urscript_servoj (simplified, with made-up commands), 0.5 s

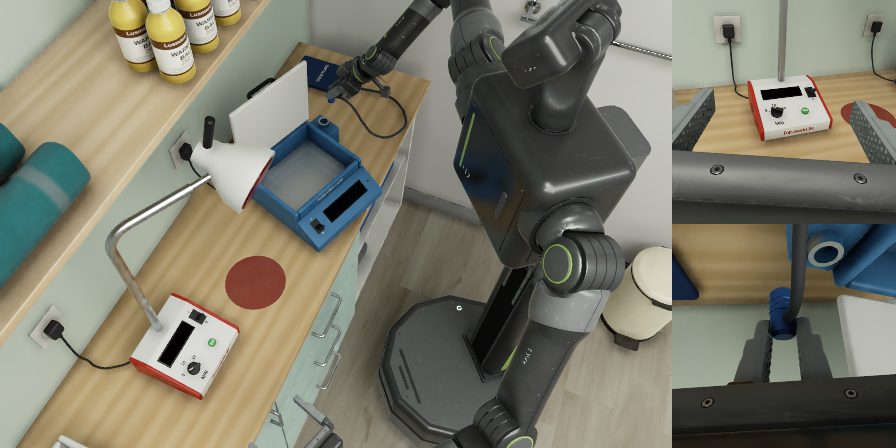R joints -53 79 108 -2 -27 101, 270 -633 180, 55 -36 -76, 55 84 0, 19. L joints 20 28 66 -66 63 -93, 625 259 252, 54 -84 -7, -84 -54 -5, 110. Torso joints 889. Camera 602 582 1425, -15 -52 -84, -96 27 0
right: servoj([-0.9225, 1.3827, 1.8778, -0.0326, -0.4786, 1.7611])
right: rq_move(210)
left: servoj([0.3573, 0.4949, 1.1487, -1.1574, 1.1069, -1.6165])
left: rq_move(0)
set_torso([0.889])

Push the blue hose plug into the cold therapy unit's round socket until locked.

right: servoj([-0.7657, 1.2158, 1.8898, 0.1479, -0.5860, 1.4108])
right: rq_move(254)
left: servoj([0.3578, 0.4950, 1.1475, -1.1571, 1.1072, -1.6171])
